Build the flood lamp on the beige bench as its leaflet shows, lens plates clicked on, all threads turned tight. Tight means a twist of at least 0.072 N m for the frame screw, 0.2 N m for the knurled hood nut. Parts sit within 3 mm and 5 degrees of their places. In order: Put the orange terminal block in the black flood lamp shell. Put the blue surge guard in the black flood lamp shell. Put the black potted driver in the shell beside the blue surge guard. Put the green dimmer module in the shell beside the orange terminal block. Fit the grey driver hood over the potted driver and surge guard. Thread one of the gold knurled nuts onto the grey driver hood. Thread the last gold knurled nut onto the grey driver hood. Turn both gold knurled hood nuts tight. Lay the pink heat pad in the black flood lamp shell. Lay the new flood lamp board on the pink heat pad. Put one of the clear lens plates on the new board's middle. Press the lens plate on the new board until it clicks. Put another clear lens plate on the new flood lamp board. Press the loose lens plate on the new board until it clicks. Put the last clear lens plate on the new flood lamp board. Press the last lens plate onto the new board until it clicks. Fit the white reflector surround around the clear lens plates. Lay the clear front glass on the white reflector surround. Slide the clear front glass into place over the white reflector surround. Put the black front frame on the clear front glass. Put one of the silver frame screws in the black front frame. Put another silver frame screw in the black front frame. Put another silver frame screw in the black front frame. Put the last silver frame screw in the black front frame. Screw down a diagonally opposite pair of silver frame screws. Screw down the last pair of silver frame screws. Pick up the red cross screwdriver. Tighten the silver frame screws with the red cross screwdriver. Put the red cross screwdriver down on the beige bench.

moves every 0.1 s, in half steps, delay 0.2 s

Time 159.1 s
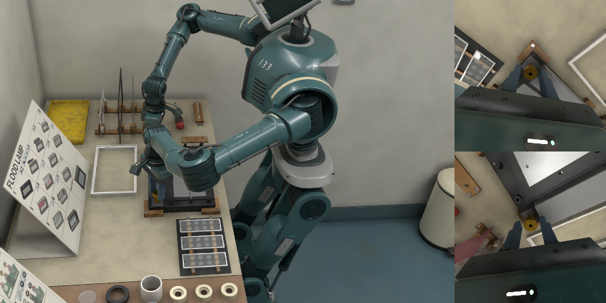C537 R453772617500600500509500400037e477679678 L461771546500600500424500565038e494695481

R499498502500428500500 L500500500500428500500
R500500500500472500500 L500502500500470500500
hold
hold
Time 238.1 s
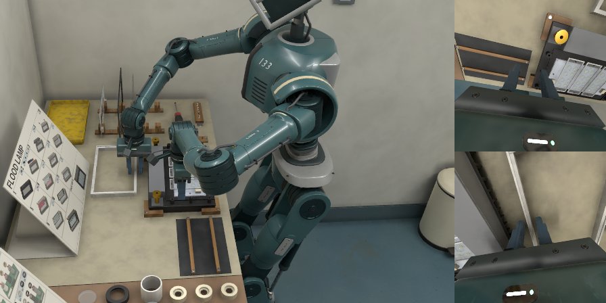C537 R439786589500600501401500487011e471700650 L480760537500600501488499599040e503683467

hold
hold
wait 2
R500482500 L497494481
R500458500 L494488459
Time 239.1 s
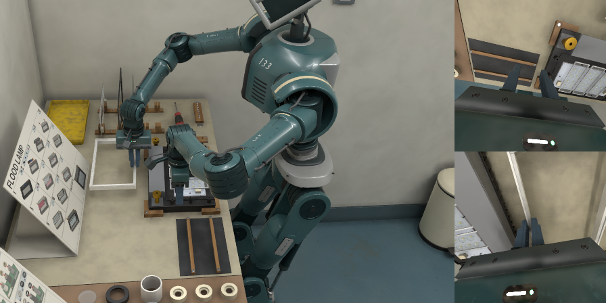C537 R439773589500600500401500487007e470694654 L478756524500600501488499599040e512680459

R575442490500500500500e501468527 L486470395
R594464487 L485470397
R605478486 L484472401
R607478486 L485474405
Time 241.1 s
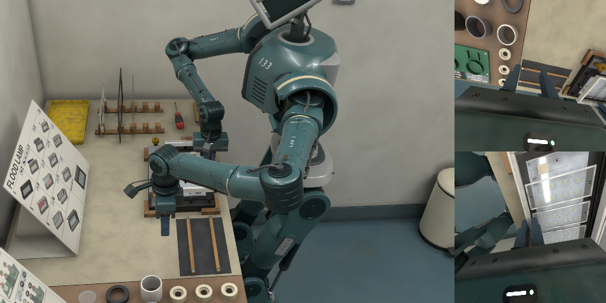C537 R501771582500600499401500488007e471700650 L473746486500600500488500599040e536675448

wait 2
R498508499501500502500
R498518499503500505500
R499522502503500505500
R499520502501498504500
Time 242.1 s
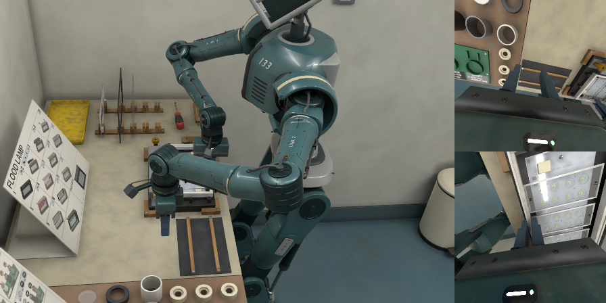C537 R501776582497600500401497487007e472703649 L473746486500600500488500599040e536675448

R499516502e500502494 L500500500
R498510499
R500508500
hold
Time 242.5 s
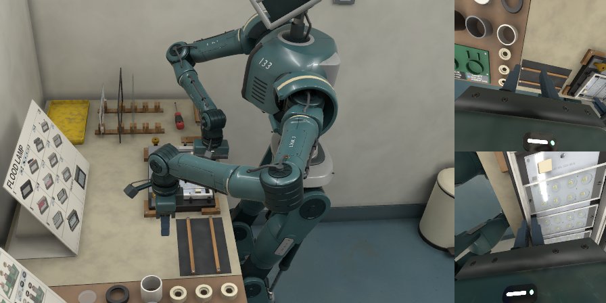C537 R501778582497600500401497488007e472703648 L473746486500600500488500599040e536675448

hold
R500498500
R500486500
R500476500
R500474500
R500484500
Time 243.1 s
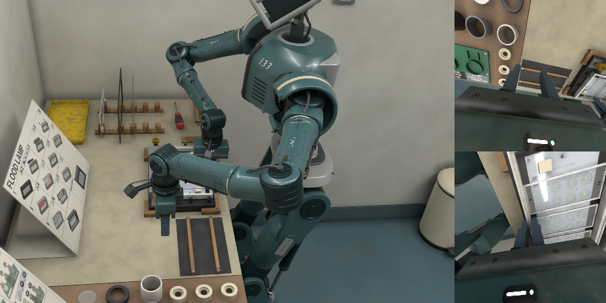C537 R501776582497600501401497488007e471702648 L473746486500600500488500599040e536675448

hold
hold
hold
hold
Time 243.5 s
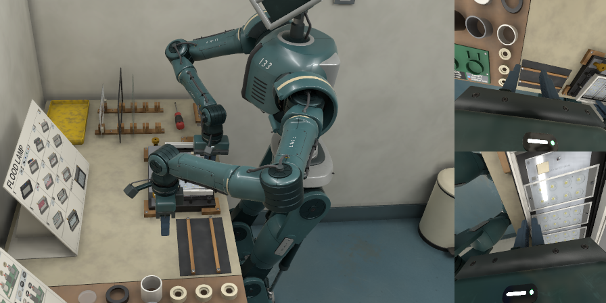C537 R501773582497600501401497488007e471701648 L473746486500600500488500599040e536675448

R500502500
R502506501502500499500
R502510501
R500512500
R500512500
R500510500
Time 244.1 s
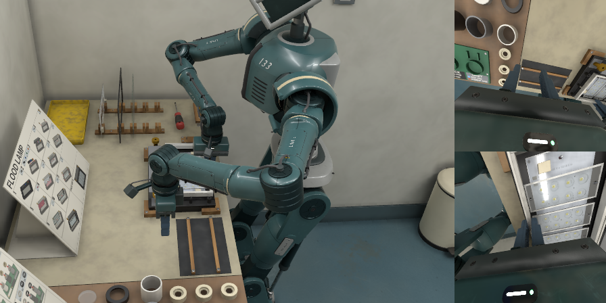C537 R501775582498600502401498488007e471702648 L473746486500600500488500599040e536675448

R500510500
R500510500
hold
R499504502
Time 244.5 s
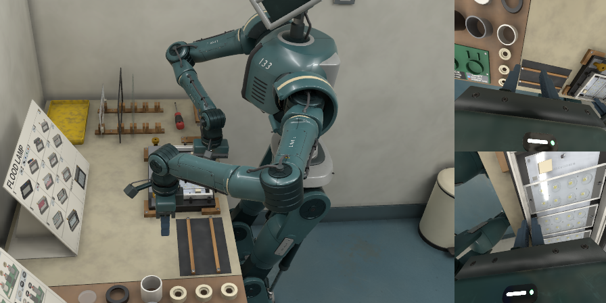C537 R501777582497600501401497488007e472703648 L473746486500600500488500599040e536675448

hold
hold
R500500500500500500500
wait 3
R500500500500500500510
R500500500500500500508
hold
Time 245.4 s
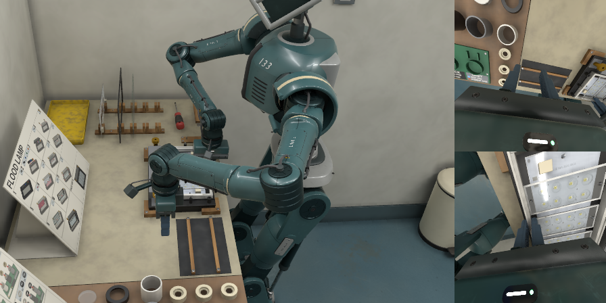C537 R501778582497600501401497488008e472703648 L473746486500600500488500599040e536675448

hold
R500494500
R500476500502500499500
R494460509502508499515
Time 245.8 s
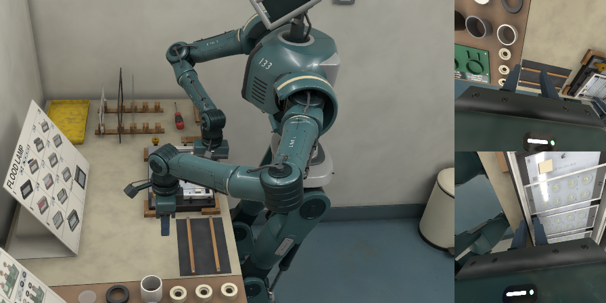C537 R501777582497600501401497488015e472703648 L473746486500600500488500599040e536675448

R479450526502526501500
R461452548501548502500
R446462567503566505500
R436470579503576505500
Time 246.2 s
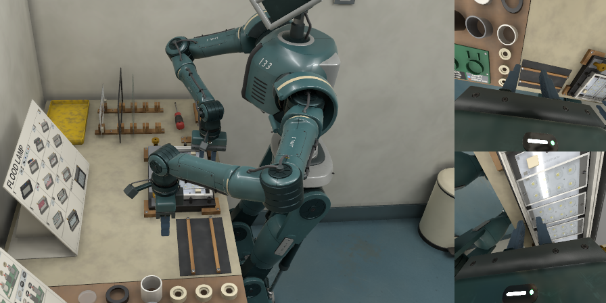C537 R497768587497600503400497505030e471698655 L473746486500600500488500599040e536675448

R435472582503582505500e529470588
R433472584505582505500
R433474582505582505500
R433474582504582507500
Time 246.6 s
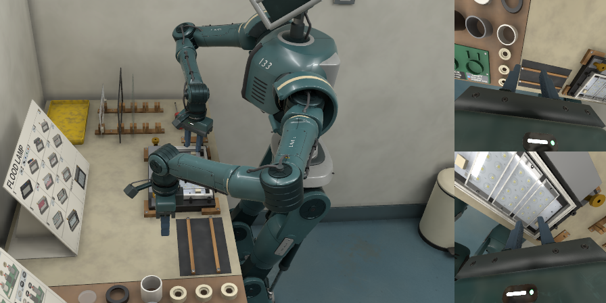C537 R483762603496600507419493558030e477693673 L473746486500600500488500599040e536675448

R433474582504580509500
R433472582504580509500
R433472584503582511500
R433472584503582513500e535474542
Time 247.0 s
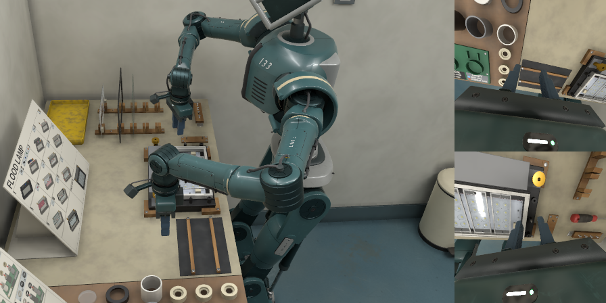C537 R469756620496599512465488593030e485688686 L473746486500600500488500599040e536675448

R433472582503580513500e530476535
R433472582503580513500e526480527
R433474582503580513500e523486522
R436474580503580513500e515486514
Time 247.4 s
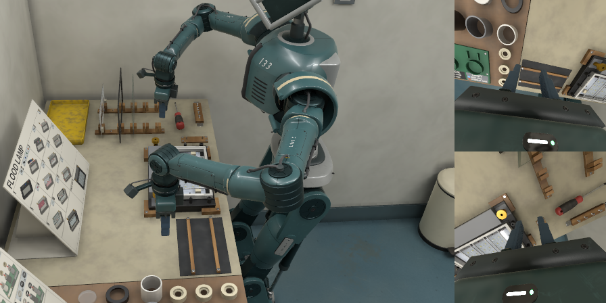C537 R453750639496598517531485594030e492684694 L473746486500600500488500599040e536675448

R436474580504578516500
R439476575504574516500
R448480565503564513500
R457484555503554511500
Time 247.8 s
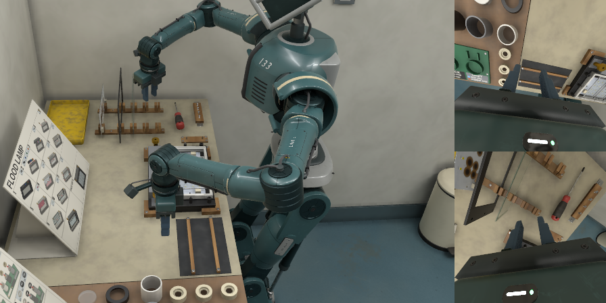C537 R441745653496598521573488567030e495682697 L473746486500600500488500599040e536675448

R463488546503544511500
R464492542501540511500
R461494548501546513500
R461502548503546511500
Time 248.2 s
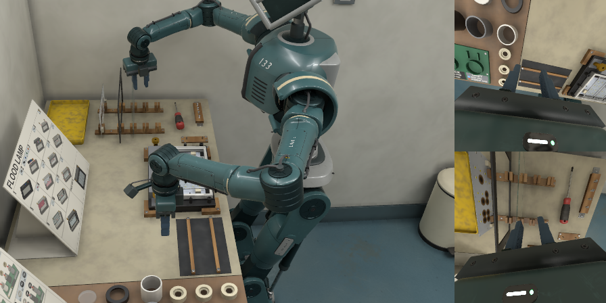C537 R433743664497597523593494537030e494681696 L473746486500600500488500599040e536675448

R472514536504534509500
R485520519502520507500
R494514509
hold
